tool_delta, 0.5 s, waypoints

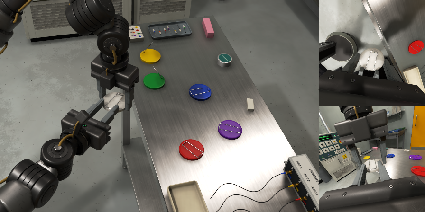R -88 805 750, 47 9 88, 88 0 -47, 33. L -70 811 783, 0 100 0, 89 0 -46, 68. Camera 948, 4 73 69, 100 -5 0

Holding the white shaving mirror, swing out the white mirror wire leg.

R499500500500500500469 L500500500500500500490
